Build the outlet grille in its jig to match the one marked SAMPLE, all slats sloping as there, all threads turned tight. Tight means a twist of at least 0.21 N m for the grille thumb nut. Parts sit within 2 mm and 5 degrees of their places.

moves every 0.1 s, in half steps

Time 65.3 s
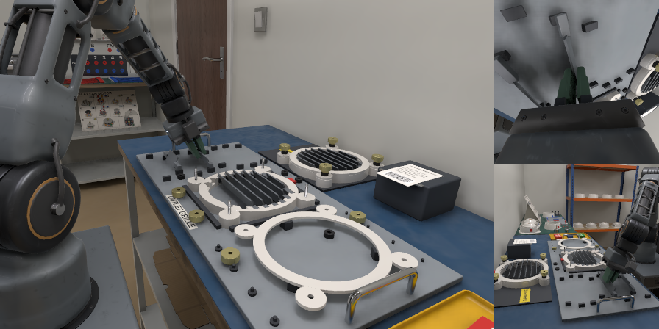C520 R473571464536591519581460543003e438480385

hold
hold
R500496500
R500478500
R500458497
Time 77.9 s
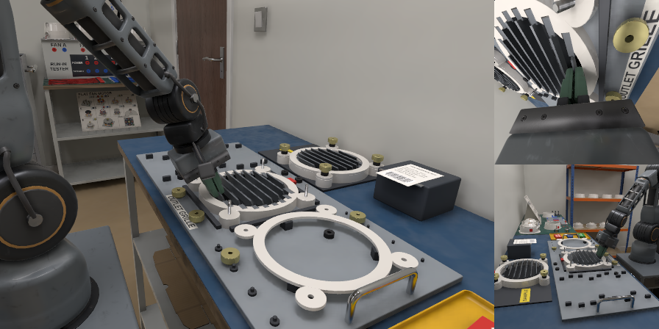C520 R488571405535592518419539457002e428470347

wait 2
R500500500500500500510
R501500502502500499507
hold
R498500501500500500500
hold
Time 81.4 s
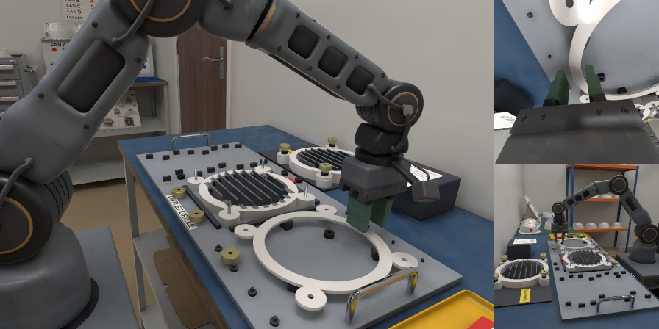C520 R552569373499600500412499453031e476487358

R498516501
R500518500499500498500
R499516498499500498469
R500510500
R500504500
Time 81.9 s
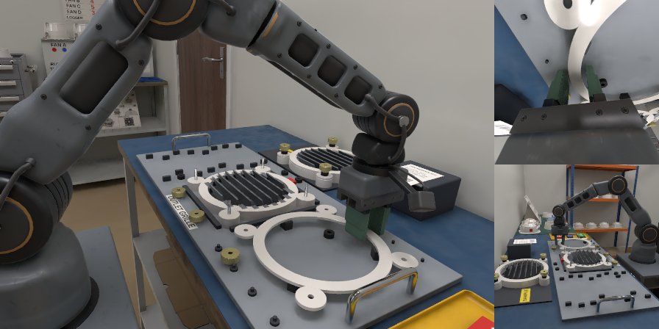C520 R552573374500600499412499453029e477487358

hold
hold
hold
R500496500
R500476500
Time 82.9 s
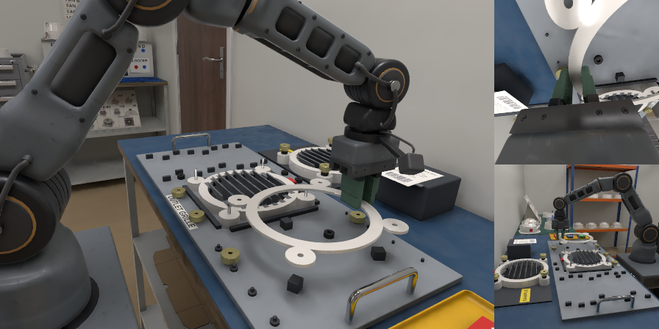C520 R547562382500600499412500453019e472484359

R446496600
R442498607501500502500
R441500609
R443502608
R443500605
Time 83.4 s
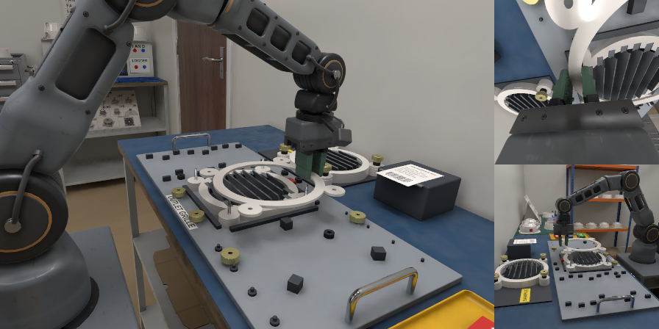C520 R532562411500600499412499453019e465482369

R448502596
R461506571
R477512544
R490510519
R497508505
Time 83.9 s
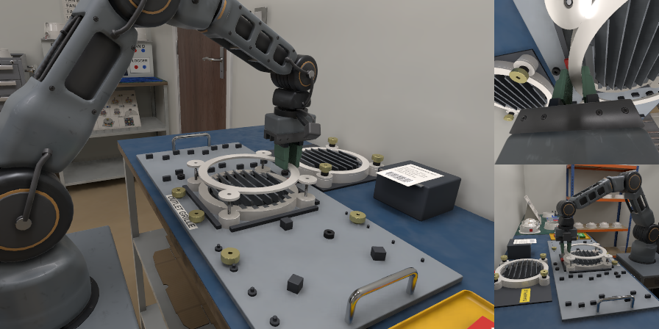C520 R525564425500600499412500453019e463484376

hold
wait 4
R500500500
R500504500498498501500
R500506500
R500508500
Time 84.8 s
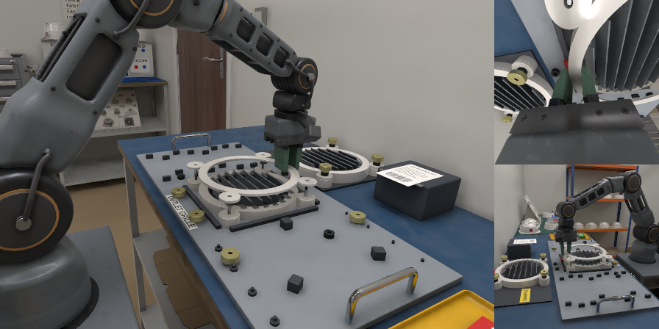C520 R525565425499600499412499453019e464484376

R500508500
R500510500
R500510500
R502508499
R502508499
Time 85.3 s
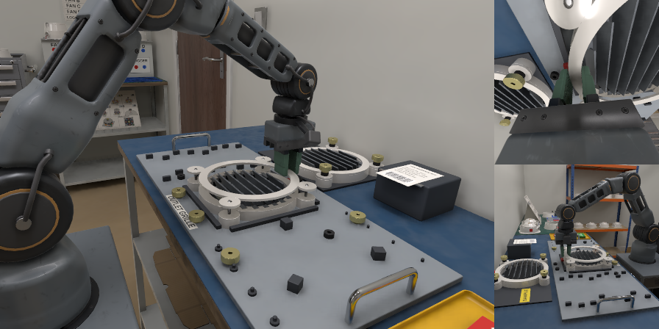C520 R525568425499600499412499453019e464485377

R500510500
R500510500
R499508498
R499508498
R500510500
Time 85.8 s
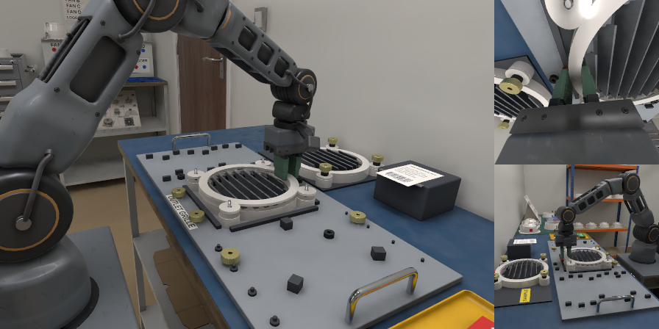C520 R525570425499600499412499452019e465485377

R500510500
R500508500
R500506500
hold
hold
R500502500500500500510
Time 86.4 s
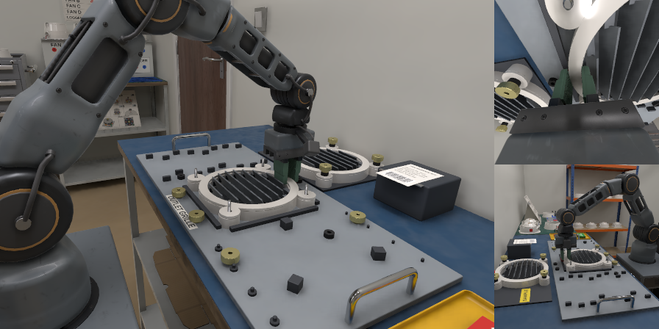C520 R525572425499600499412499452019e465486378

R500502500500500500506
hold
hold
R499496498
R500480500
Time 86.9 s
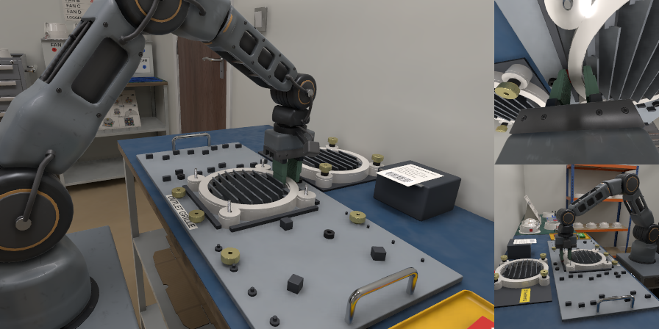C520 R525572425499600499412499453025e465486378

R500464500500498500506
R501456504500492500500
R501456510500480500500
R503470521500460500500
R502488530500442500500
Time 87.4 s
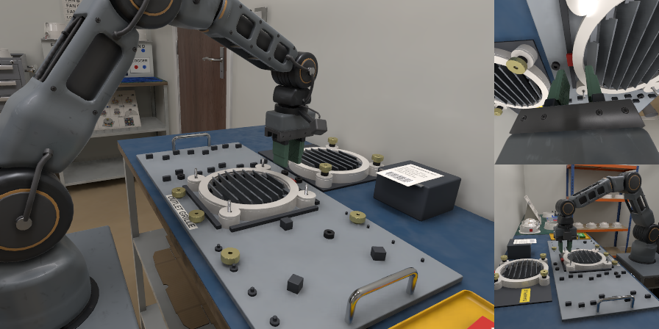C520 R525562427500600499421499438031e464485377

R503500534500432500500
R503500534500430500500
R503500534500432500500
R503502534500432500500
R503502534501432502500
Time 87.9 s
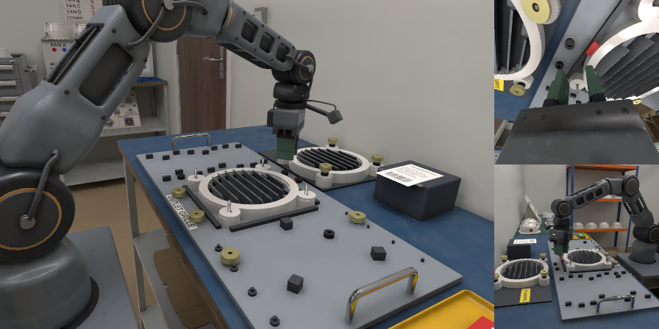C520 R526562437500600499475499403031e466489383

R505502533501432502500
R503504534500432500500
R502508533500434500500
R503520524502448499500
R502532514502466499500
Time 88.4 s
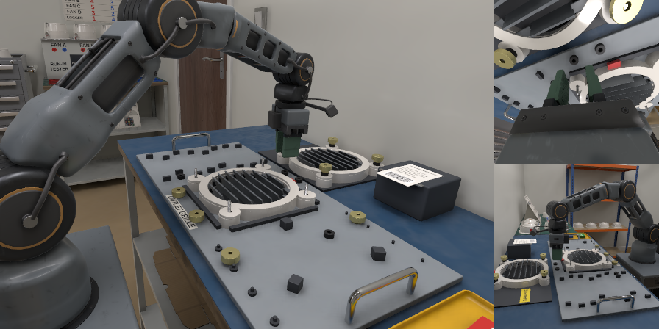C520 R527564445500600499534499406031e469494388

R501540507500484500500
R500538503
R500524500
R500510500
R500504500
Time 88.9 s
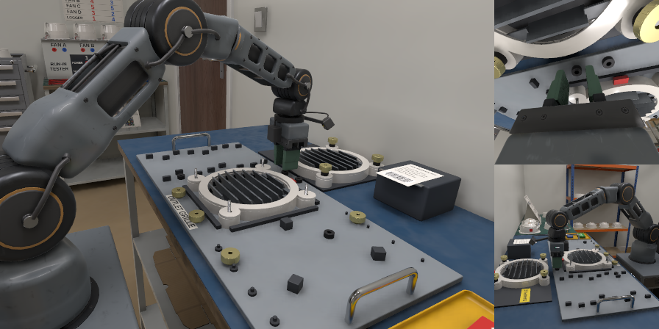C520 R527572446500600499541499409031e470497390

hold
hold
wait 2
R499508498
R499518498
R500522500
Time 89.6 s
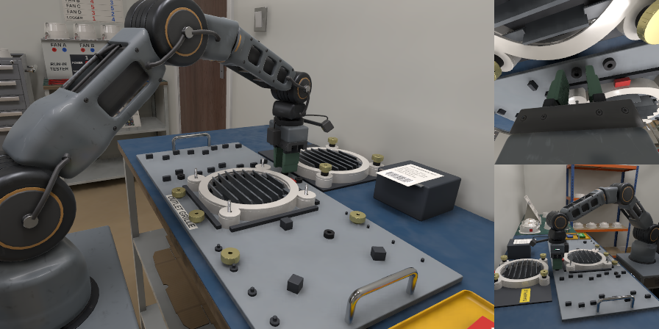C520 R527574446500600499541499409031e470497390

R500520500
hold
R500502500
hold
R500500500500498500469
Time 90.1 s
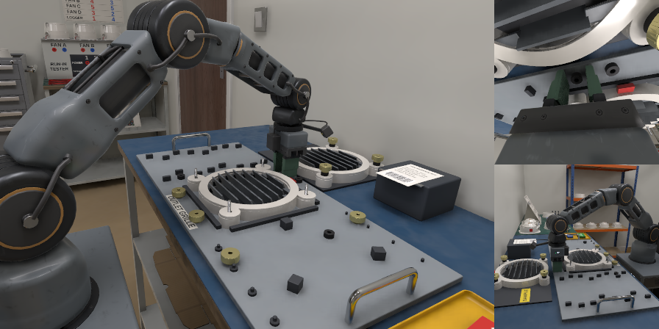C520 R527577446500600499541499409031e471498391

hold
hold
hold
hold
hold
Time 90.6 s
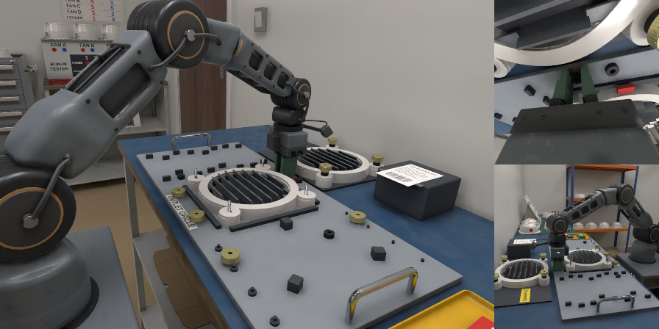C520 R527577446500600499542499409017e471498391

R500490500
R500474500
R500456500
R499440498
R490440498
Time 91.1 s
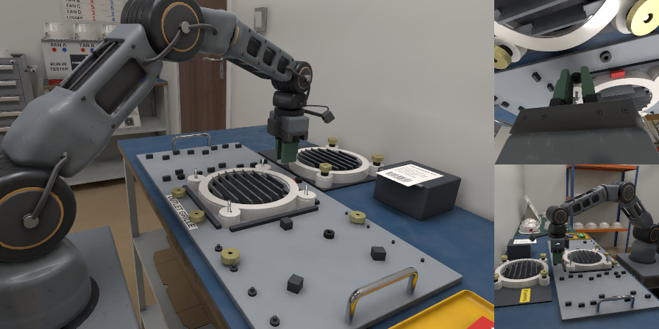C520 R527566446500600499541499409017e469495389

R479454494
R462476490
R446492486
R444502485
R458510489
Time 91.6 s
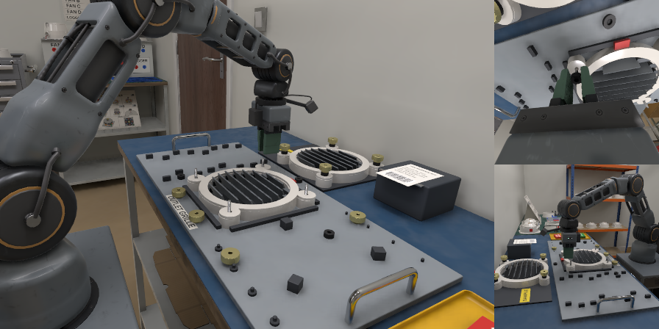C520 R516562443500600499542499409017e461487384

R479512494
R493510498
R497504500
hold
R500500500
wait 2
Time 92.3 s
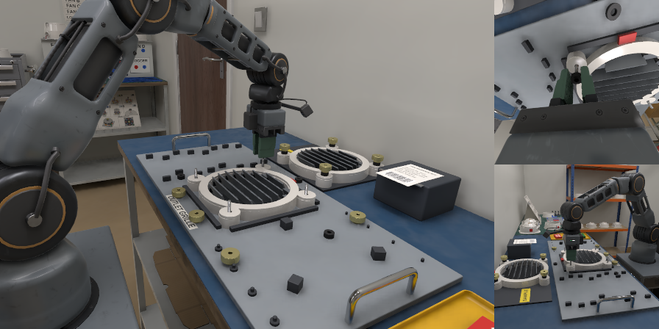C520 R513564443500600499541499409017e460486383

hold
R500502500500502500500
R500504500
R500508500
R500508500
R500508500
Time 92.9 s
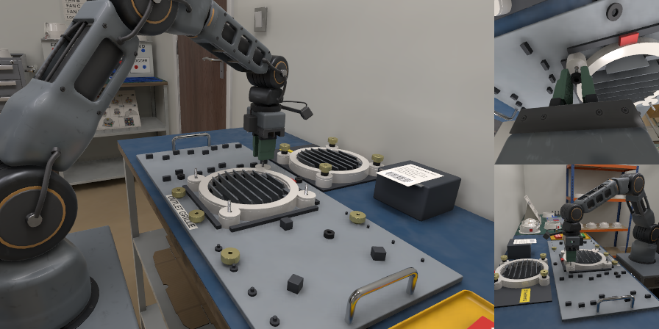C520 R513565443500600499541499409017e460486384

R500510500
R500510500
R502510499
R502508499
R500508500
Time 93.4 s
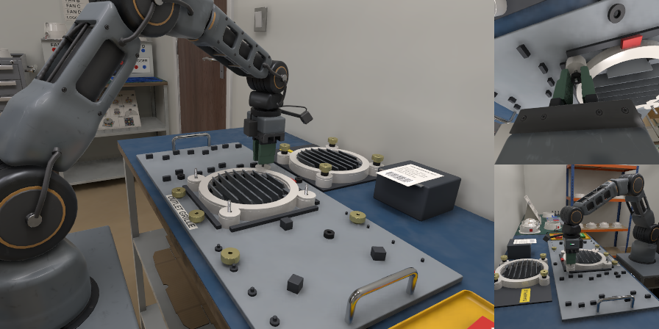C520 R513568442500600499541499409017e461487384

R500510500
R500510500
R500510500
R500508500
R500506500
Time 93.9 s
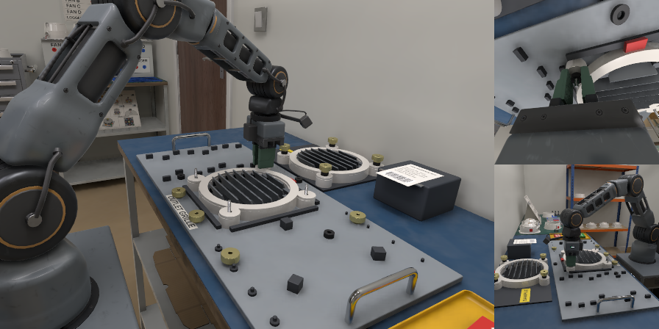C520 R513571443500600499541499409017e461488385

hold
hold
R500500500500500500510
R500500500500500500508
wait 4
R500498500
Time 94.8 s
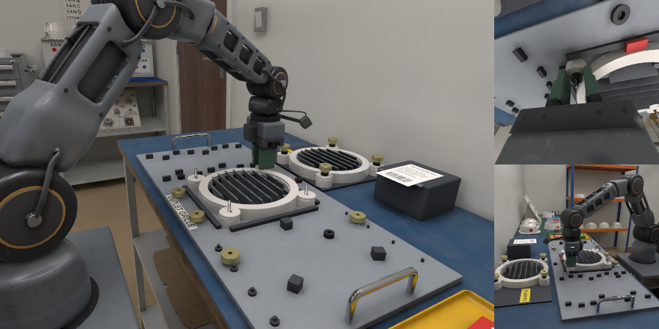C520 R513571443500600499541499409025e461488385

R500482500
R500464500
R504458499
R512466495500500500506
R534480487
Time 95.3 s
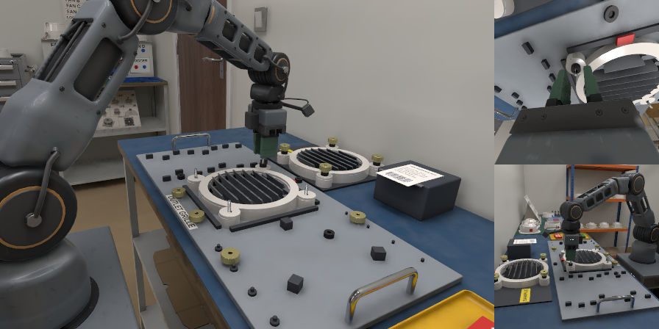C520 R514563442500600499541499409025e460486383

R561492479
R580504473
R583510470
R560524477
R534536487
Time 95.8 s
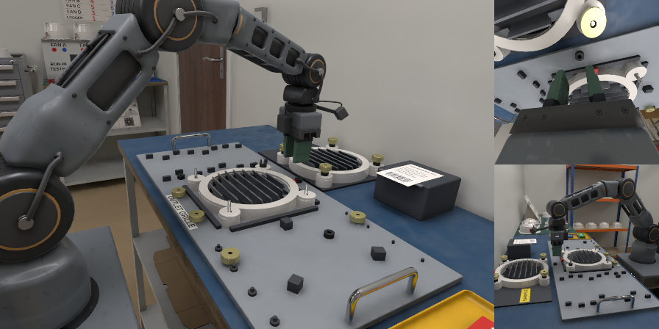C520 R532564435499600499541499409031e470492383

R513540497
R504534499
R500524500
R499512498
hold
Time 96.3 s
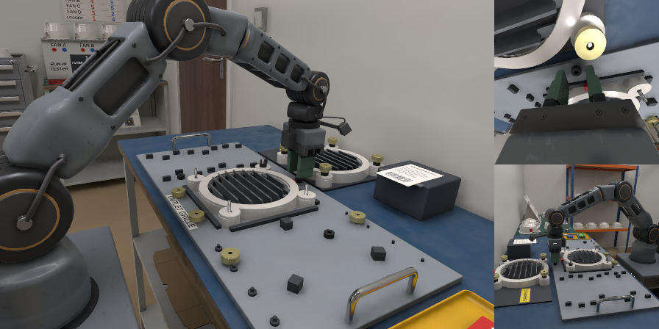C520 R534572435500600499541499409031e472495384

hold
hold
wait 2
R500510503
R500518503
R498522501
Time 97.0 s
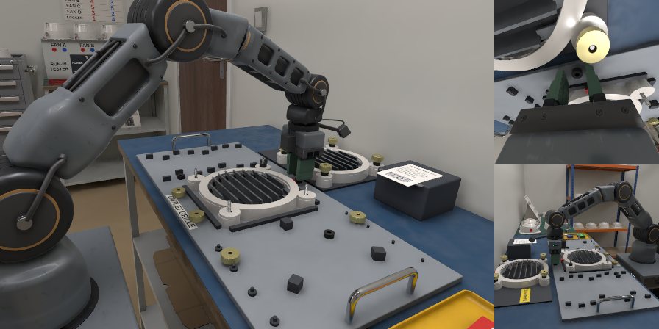C520 R534574435500600499541499409031e473495385

R499520498
R500512500
hold
hold
R500500500500500500469
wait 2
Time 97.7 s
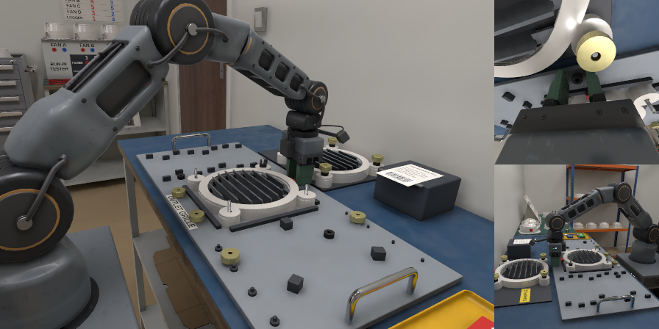C520 R534577435500600499541499409031e473496385

hold
hold
hold
hold
hold
R500496500
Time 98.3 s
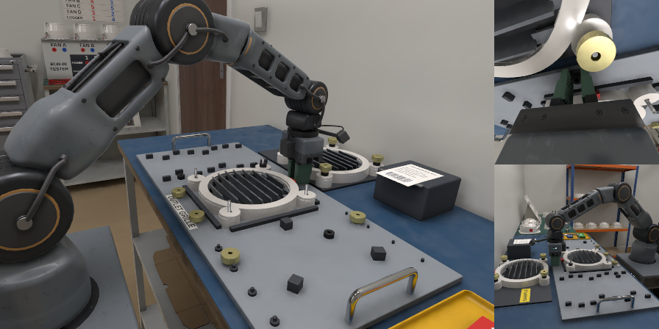C520 R534577435500600499541499409016e473496385

R500482500
R500464500
R500446500
R499438496
R500448482
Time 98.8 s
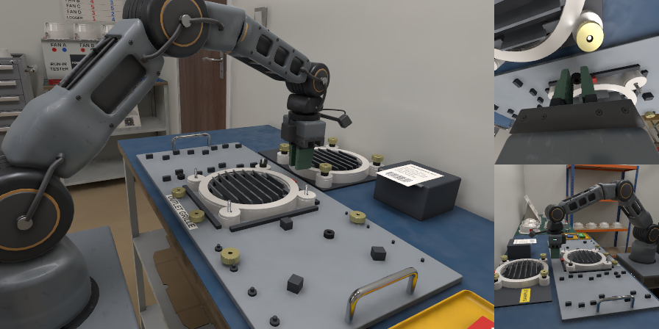C520 R534566435500600499541499409016e471493383

R500468460
R498484430
R498494406
R497500399
R498502409
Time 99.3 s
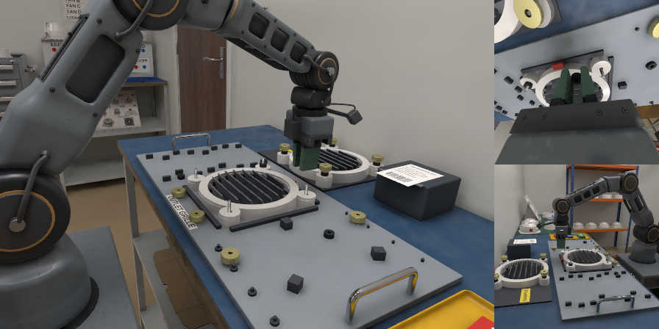C520 R533562415500600500541500409016e466484372

R498506433
R499510459
R500510482
R500508494
hold
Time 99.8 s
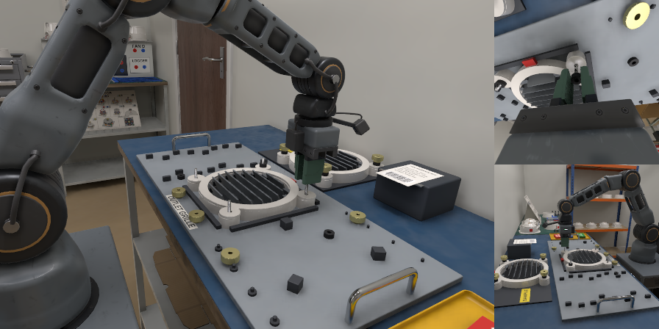C520 R533564405500600499541499409016e464481368

hold
hold
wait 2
R501502502
R501504502
R500506503
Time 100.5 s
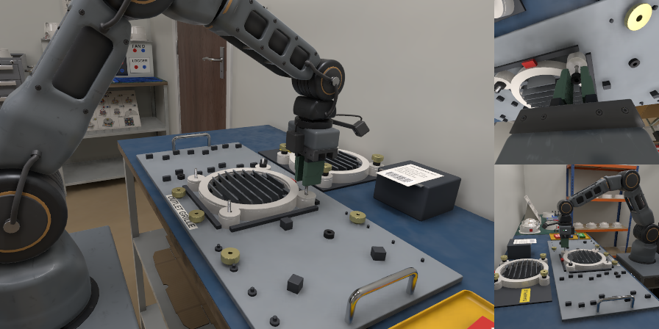C520 R533565405500600499541499409016e464482368

R498508501502500499500
R500508500
R502508499
R500510500
R500510500
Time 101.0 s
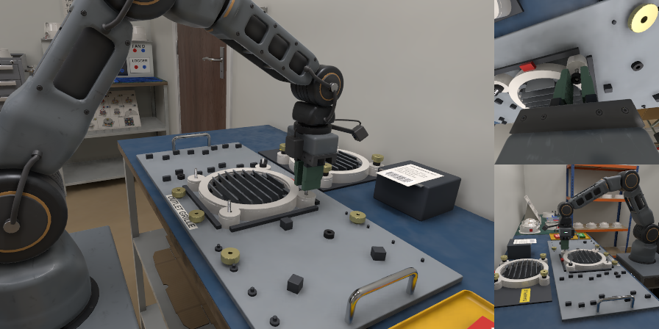C520 R533567405500600500541500409016e465482368

R500508500
R500508500
R500510500
R500510500
R500510500
